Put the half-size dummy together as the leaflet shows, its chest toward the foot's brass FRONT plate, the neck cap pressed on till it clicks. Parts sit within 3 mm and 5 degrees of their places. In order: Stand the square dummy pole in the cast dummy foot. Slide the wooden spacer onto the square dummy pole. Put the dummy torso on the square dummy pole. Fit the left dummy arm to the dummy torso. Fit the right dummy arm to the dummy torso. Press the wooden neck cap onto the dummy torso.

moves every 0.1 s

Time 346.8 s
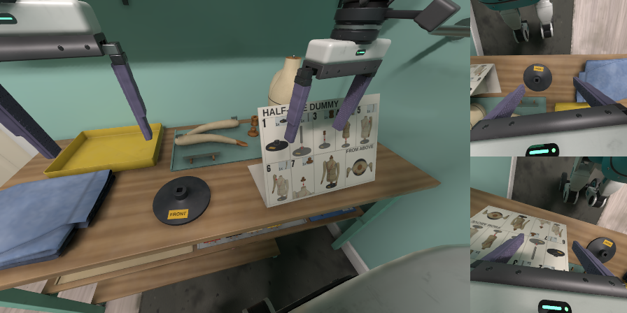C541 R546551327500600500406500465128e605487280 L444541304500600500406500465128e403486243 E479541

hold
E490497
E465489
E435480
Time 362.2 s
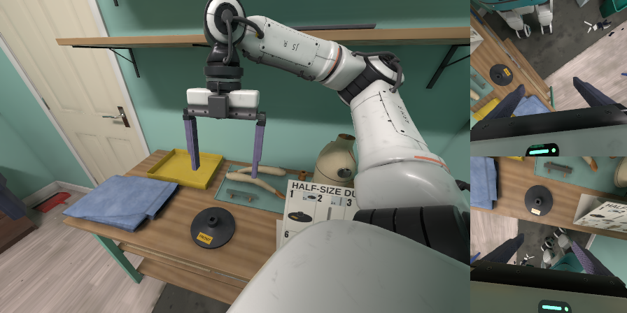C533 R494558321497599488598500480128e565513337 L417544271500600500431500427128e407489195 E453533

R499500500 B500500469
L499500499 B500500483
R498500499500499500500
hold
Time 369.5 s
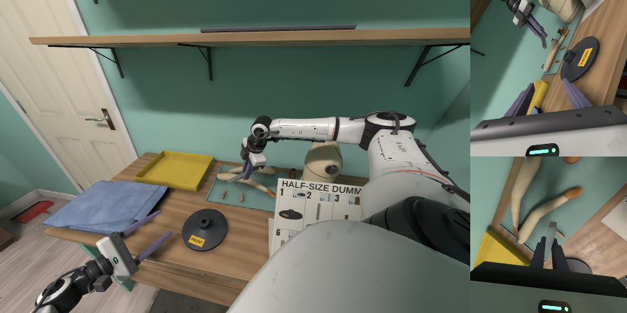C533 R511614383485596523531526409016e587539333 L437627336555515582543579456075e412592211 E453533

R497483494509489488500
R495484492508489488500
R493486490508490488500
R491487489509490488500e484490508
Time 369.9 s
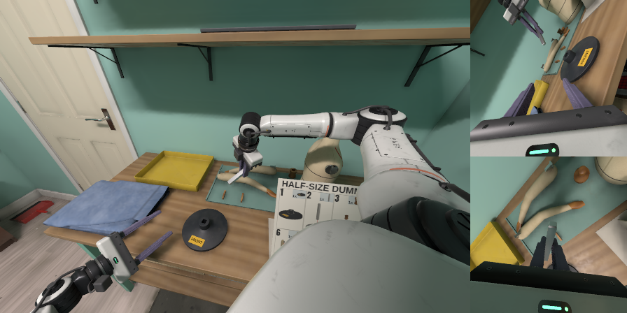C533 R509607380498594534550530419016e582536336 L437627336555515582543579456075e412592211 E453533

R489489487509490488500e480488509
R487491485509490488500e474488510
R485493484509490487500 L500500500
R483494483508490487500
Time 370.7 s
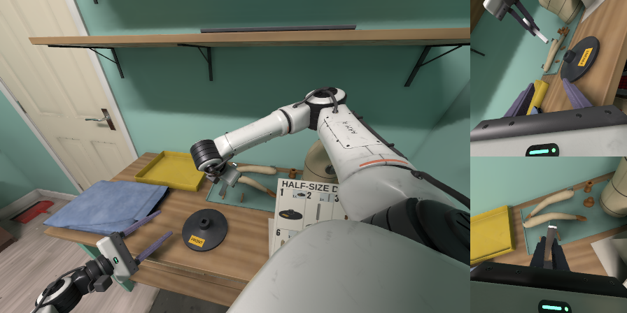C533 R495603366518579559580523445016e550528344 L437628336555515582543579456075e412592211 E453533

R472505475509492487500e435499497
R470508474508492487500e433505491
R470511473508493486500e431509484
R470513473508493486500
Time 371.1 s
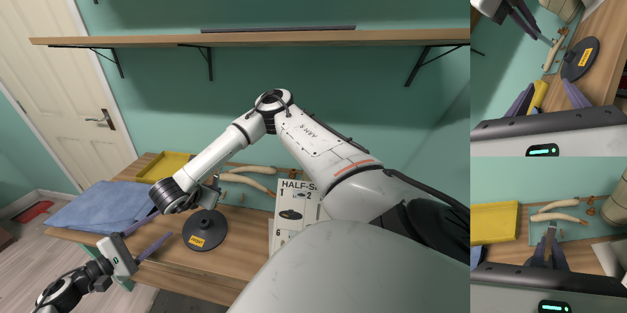C533 R481607354526563573590510459016e520529341 L437628336555515582543579456075e412592211 E453533

R474514476507494489500
R479514481505496492500
R488512489503497495500
R494509495
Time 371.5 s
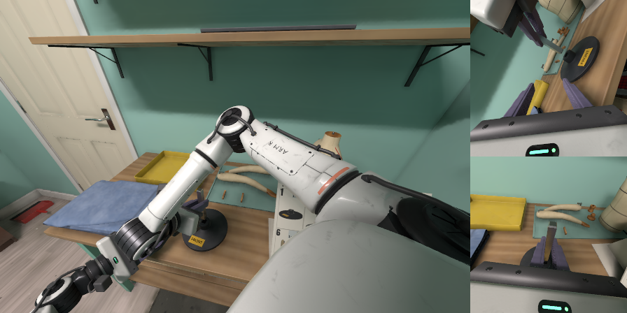C533 R472613346529553579594500465016e502537332 L437627336555515582543579456075e412592211 E453533

R498505498
R500501499500500500500
hold
hold
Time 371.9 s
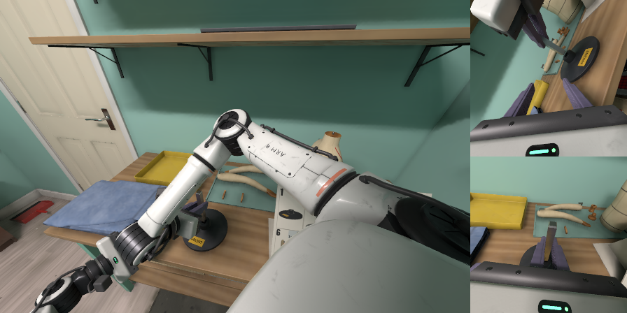C533 R471614345529553580594500466016e501538332 L437627336555515582543579456075e412592211 E453533

R500501501
R501503501
R501505501
R501506500
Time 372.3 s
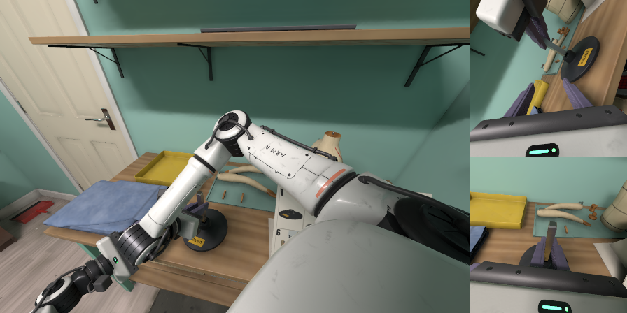C533 R472616346529553580594500466016e501539332 L437627336555515582543579456075e412592211 E453533

R501508500
R500509500501500499500
R499511500
R500513500
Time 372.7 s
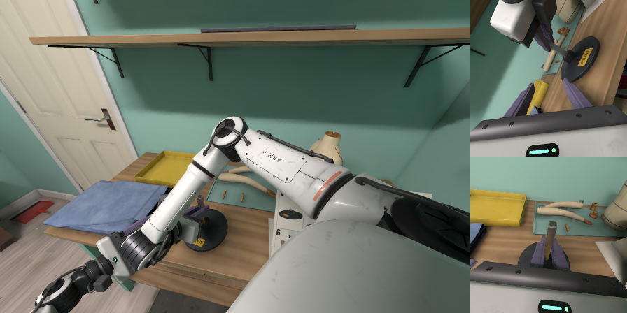C533 R472620346530552580594500465016e500542331 L437627336555515582543579456075e412592211 E453533

R500512499
R500510499
R500509500
R500507500
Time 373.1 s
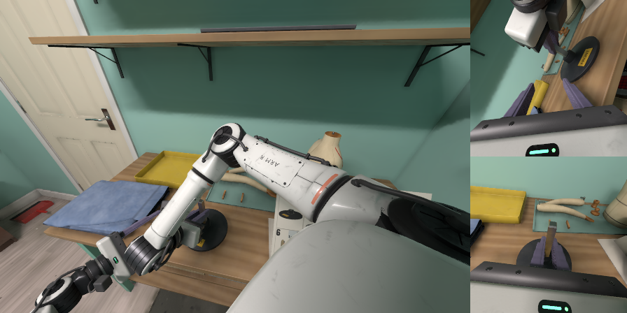C533 R472625346530552580594500465016e499545330 L437627336555515582543579456075e412592211 E453533

hold
hold
hold
R500500500500500499524
hold
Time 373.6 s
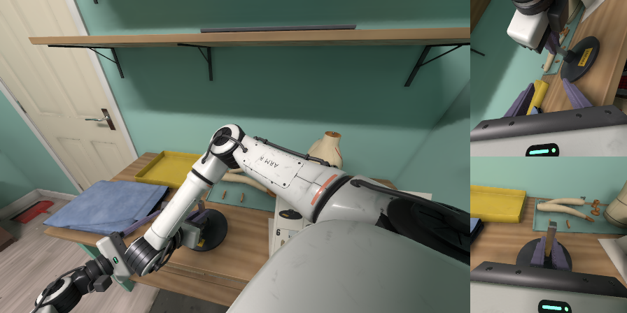C533 R472626346530552580594499465016e498546330 L437627336555515582543579456075e412592211 E453533

hold
hold
hold
hold
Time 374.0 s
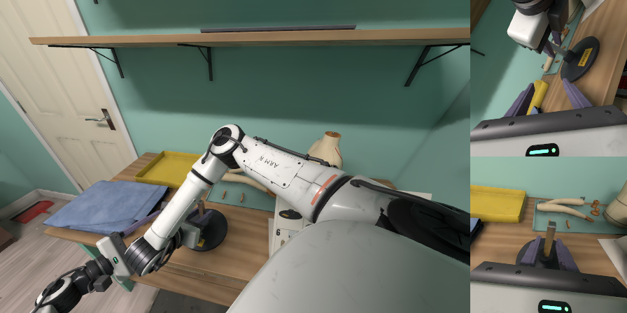C533 R472626346530552580594499465040e498546330 L437627336555515582543579456075e412592211 E453533

R498497496
R496491489500501501500
R497486492498502502522
R502484503495504503500
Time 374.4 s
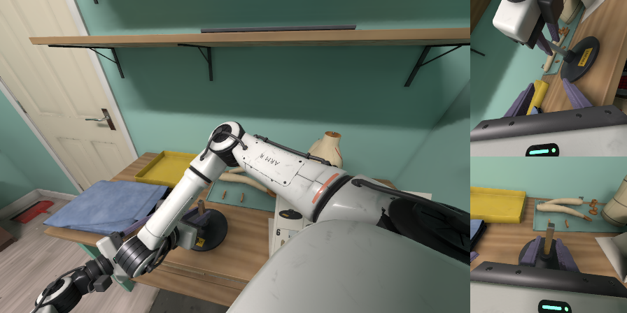C533 R471622343530553579593500464040e498544330 L437627336555515582543579456075e412592211 E453533

R510486519492507504500
R518489533491509505500
R525491541490510506500e547482524
R531493540490510506500e551483521
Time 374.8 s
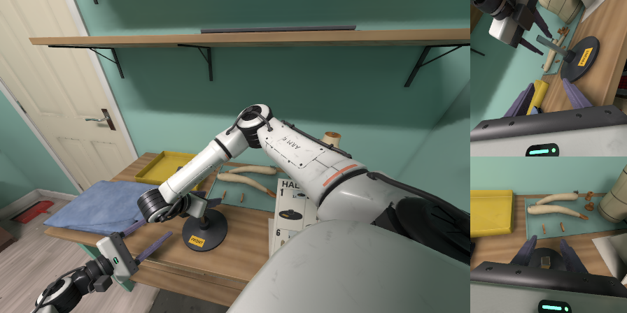C533 R480617358536567565587502451062e514537339 L437628336555515582543579456075e412593211 E453533

R535495537491510505500e552489517
R538496534492510504500e550492512
R541497532492510504500
R544499529493510503500
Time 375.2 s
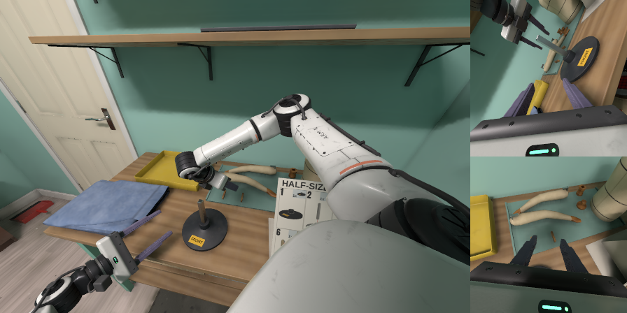C533 R495615371539576552580500440062e536532345 L437627336555515582543579456075e412592211 E453533

R545500527494510503500
R546501526495509503500
R547502525496509502500
R548504524496509502500e537502495
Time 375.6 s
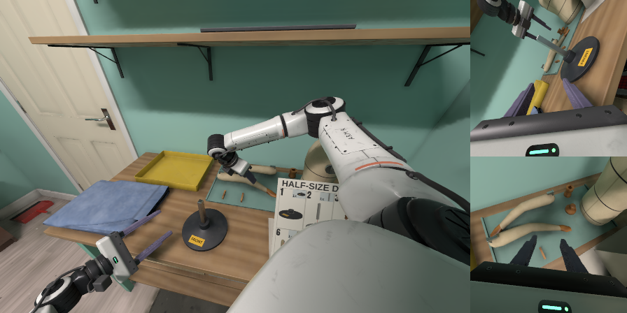C533 R515615382542582539570498429062e556534344 L437627336555515582543579456075e412592211 E453533

R548505523497509501500e532502494
R547506523498509501500e527504494
R547507524498509501500
R547508524499509501500
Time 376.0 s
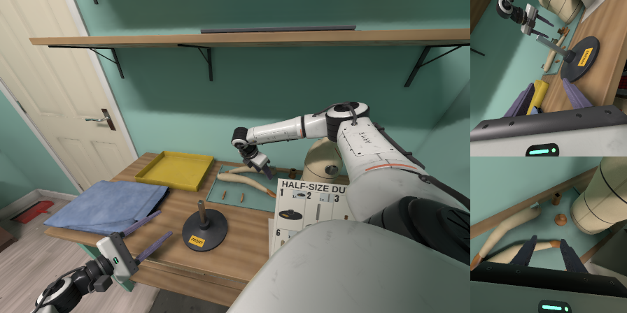C533 R536619393545585529560496420062e569536342 L437628336555515582543579456075e412592211 E453533

R546509525500508500500
R544509526501508500500
R543510527501508500500
R543511529502508500500
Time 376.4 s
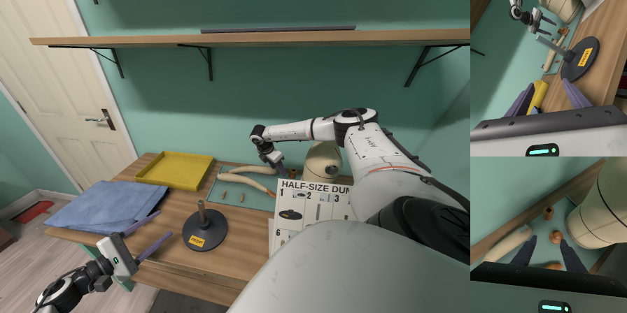C533 R558624405548585522547496412062e574539340 L437628336555515582543579456075e412592211 E453533

R541513530502508500500
R538515530503507501500
R532516526503505500500
R525517519502503500500
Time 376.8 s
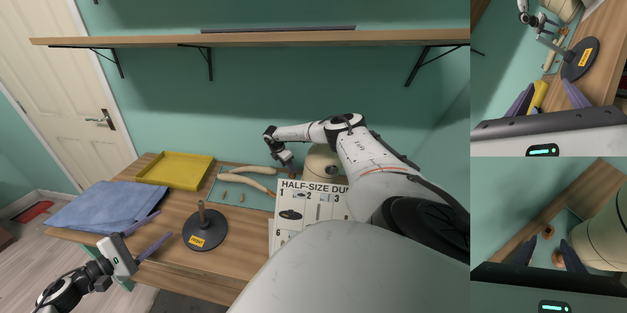C533 R573629416550585520539499408062e571543341 L437628336555515582543579456075e412592211 E453533

R514513512
R505506506501500500500
hold
hold
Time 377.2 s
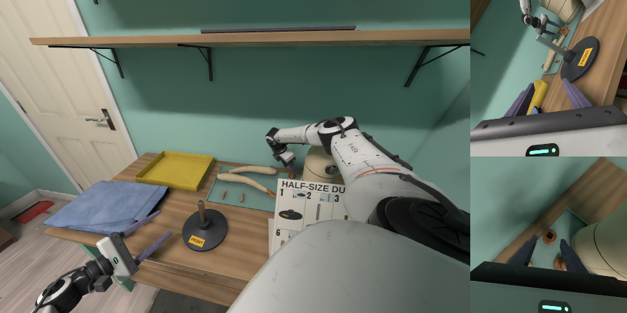C533 R577633419550584520538500407062e568545342 L437628336555515582543579456075e412592211 E453533

hold
R503506501
R507512502
R509517503
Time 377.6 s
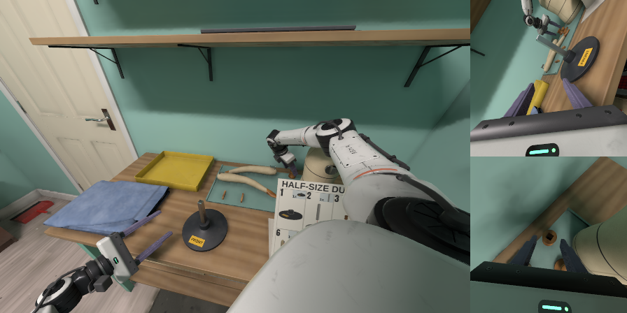C533 R579636420550584520538500407062e567546342 L437628336555515582543579456075e412592211 E453533

R509518503
R508516503
R508513503
R506510502
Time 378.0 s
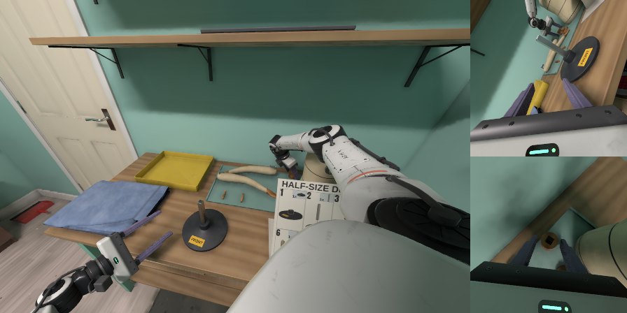C533 R583643421550584520538500407062e564551343 L437628336555515582543579456075e412592211 E453533

R504507502
hold
hold
hold
R500500500500500500460
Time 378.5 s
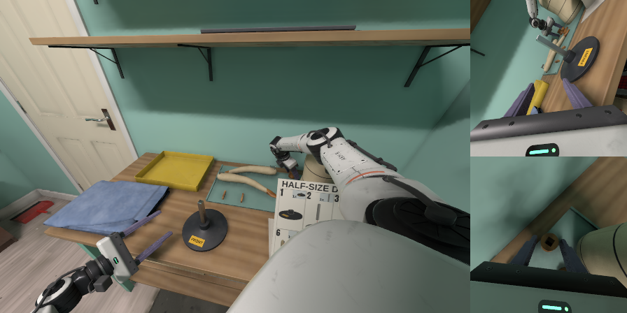C533 R583644421550584520538500407062e563553343 L437628336555515582543579456075e412592211 E453533

R500500500500500500460
R500500500500500500460
hold
hold
R500500500500500500460
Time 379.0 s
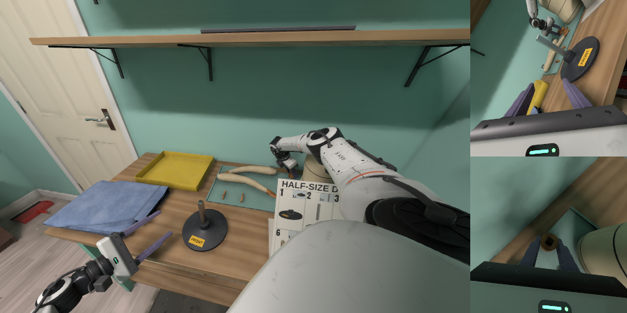C533 R583644421550584520538500407040e563553343 L437628336555515582543579456075e412592211 E453533

R500500500500500500490
R500500500500500500490
R500498500500500500490
R500494500
R500490500
R501489500
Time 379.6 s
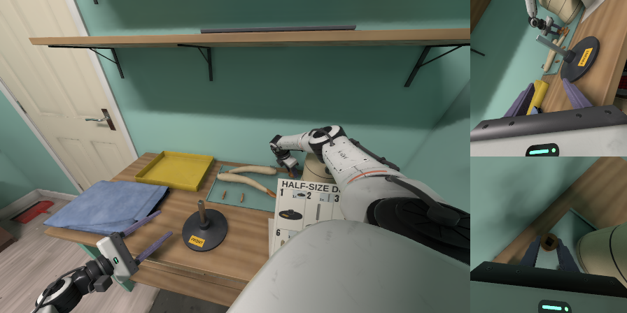C533 R583643422550584520538500407040e565551342 L437628336555515582543579456075e412592211 E453533

R500492500
hold
R500499500
hold
hold
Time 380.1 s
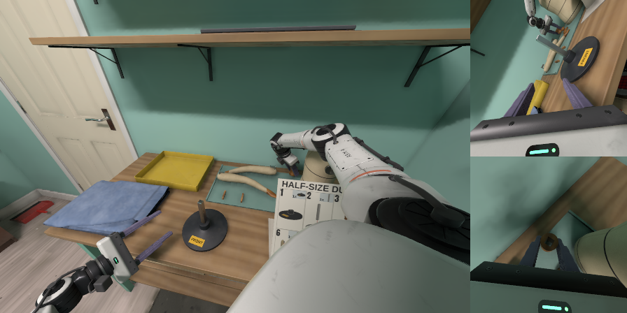C533 R583640422550584520538500407040e566550342 L437628336555515582543579456075e412592211 E453533

R490492497500498500500
R480483495500495500500
R473475492500492500500
R468472488500491500500
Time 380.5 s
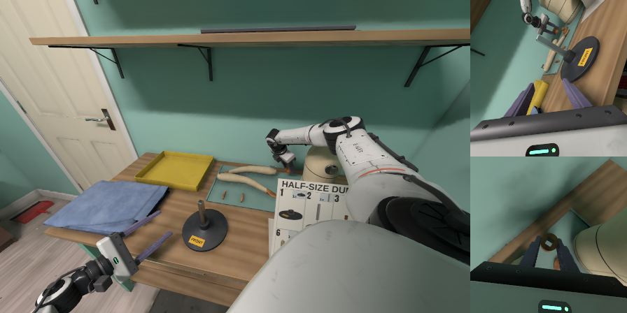C533 R574632419547584525546500411040e571545341 L437628336555515582543579456075e412592211 E453533

R464471485500490500500
R463472482499489500500
R463473479499489500500
R463475477499489500500
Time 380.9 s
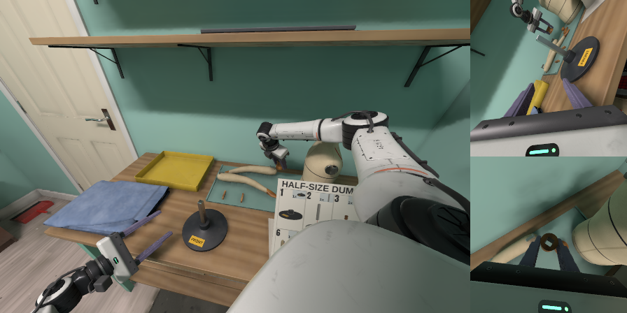C533 R557619411542584533561501420040e579540338 L437628336555515582543579456075e412592211 E453533

R463478475499489500500
R462480473499489500500
R462481471499489499500
R463483470499488499500e498493500
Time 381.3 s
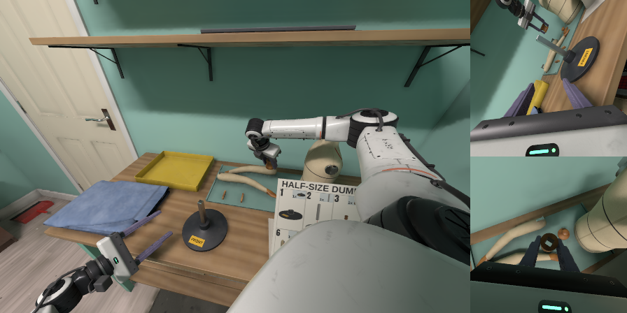C533 R541610399537584540574500432040e581539337 L437628336555515582543579456075e412592211 E453533

R463485469499488500500e497492501
R463486468499488500500
R463488468499488500500
R462489468499488500500
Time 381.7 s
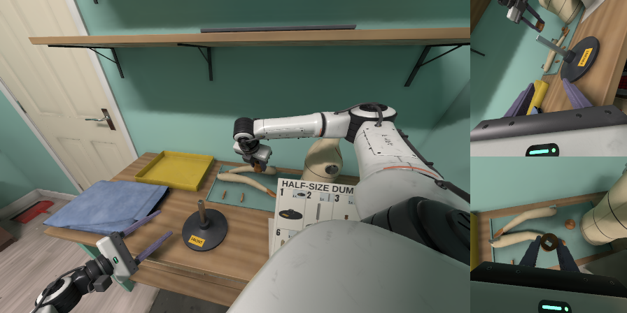C533 R525603385528584546585500447040e579536338 L437627336555515582543579456075e412592211 E453533

R462491467499488500500
R462492467500488500500
R462493467500487500500e479488507
R461493467499487500500
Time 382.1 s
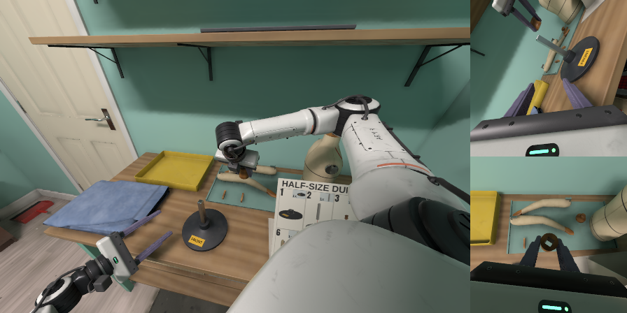C533 R508600370519584551594500465040e570532341 L437627336555515582543579456075e412592211 E453533

R460494468499487500500
R460496468499486500500
R459497469500485501500
R458499469500485500500
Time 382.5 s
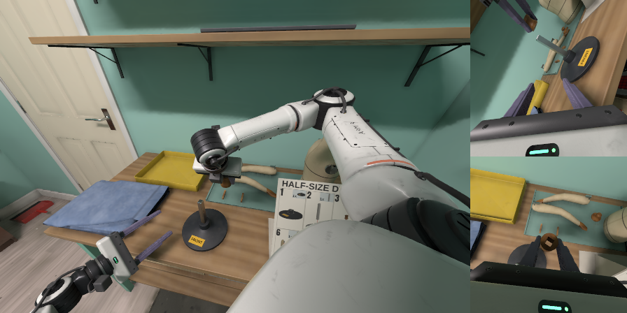C533 R490598356508584554599500486040e557528344 L437627336555515582543579456075e412592211 E453533

R457500471499485500500e463491502
R458501473499485500500e465492500
R465503478500487501500e472496499
R474506484500490501500
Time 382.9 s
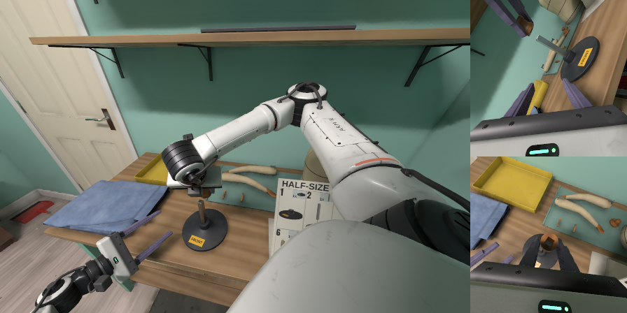C533 R475599347498584554600499504040e541525344 L437627336555515582543579456075e412592211 E453533

R484507491499494501500
R493507496
R498505499500499500500
hold
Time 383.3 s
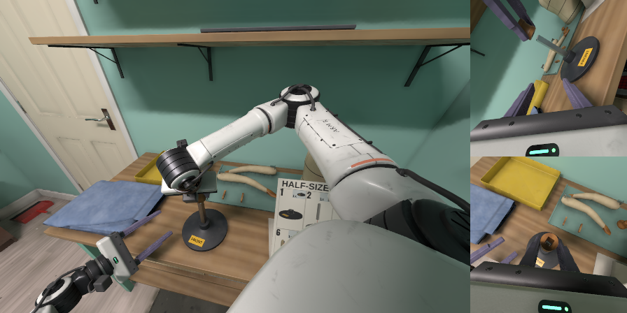C533 R470601344495584554600500510040e537527344 L437627336555515582543579456075e412592211 E453533

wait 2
R499501500
R499503501
R499506501
R499507501
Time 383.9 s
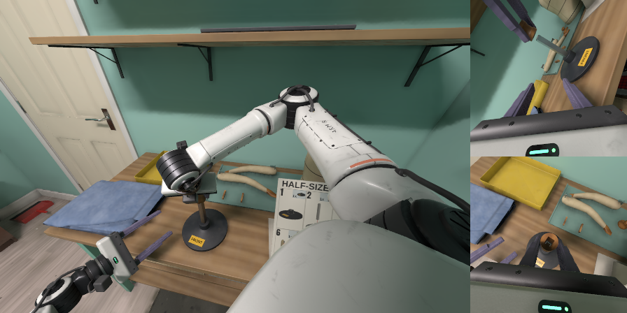C533 R470603344495584554600500510040e537527344 L437627336555515582543579456075e412592211 E453533

R499509500
R500512500
R501516500
R500519500
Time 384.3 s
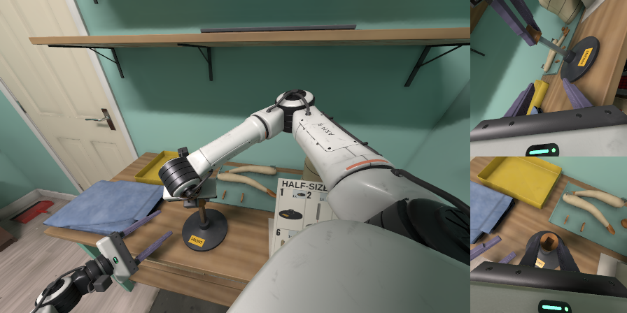C533 R470608344495584554600500510040e536530344 L437627336555515582543579456075e412592211 E453533

R500523499
R500525499
R501526500e496509501
R501526500499499501500
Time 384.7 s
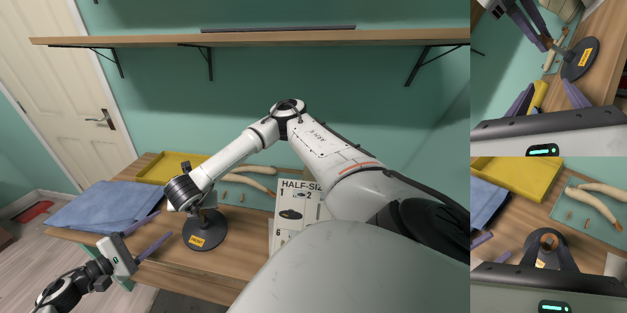C533 R470619344495584554600500510040e533535345 L437628336555515582543579456075e412592211 E453533

R500525499
R500525499499500500500
R500522499
R501518500
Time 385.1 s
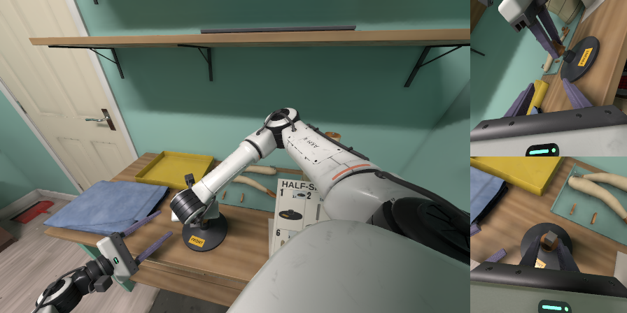C533 R470629344495585553599500510040e532541345 L437628336555515582543579456075e412592211 E453533

R501512500
R500508499
hold
R500501500
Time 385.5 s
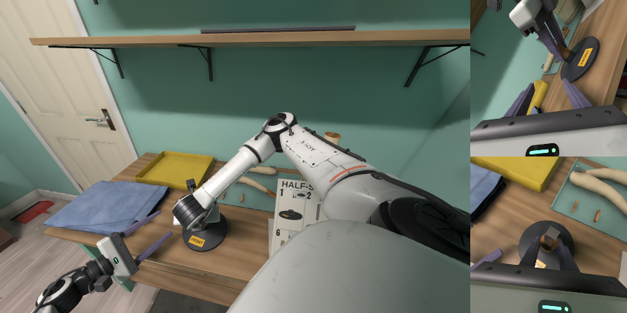C533 R470634344494585553599500510040e531543344 L437628336555515582543579456075e412592211 E453533

hold
hold
R500500500500500500516
hold
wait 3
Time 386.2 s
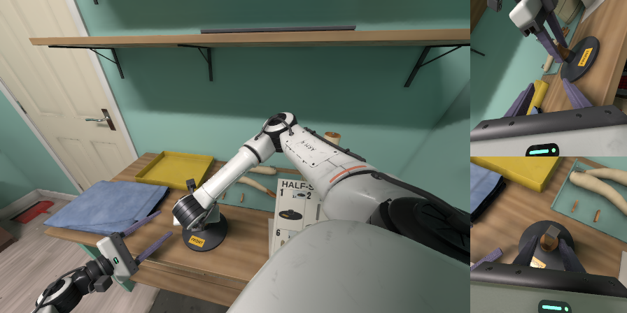C533 R470634344494585553599500510056e531543344 L437628336555515582543579456075e412592211 E453533

hold
R500494497
R501484492
R500473492499499502534e507483501
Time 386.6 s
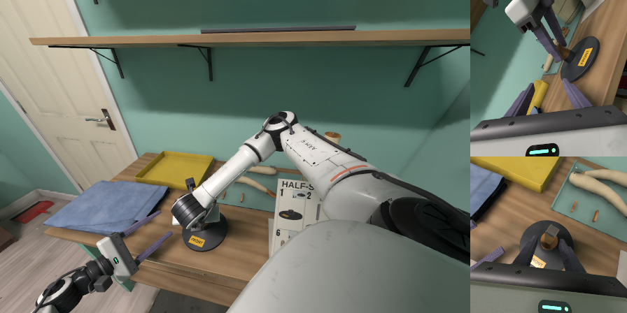C533 R470631342494585553599500510056e531542344 L437628336555515582543579456075e412592211 E453533

R500466499497499505500
R499465512494498509500
R497466526492497512500
R497467535492496513500
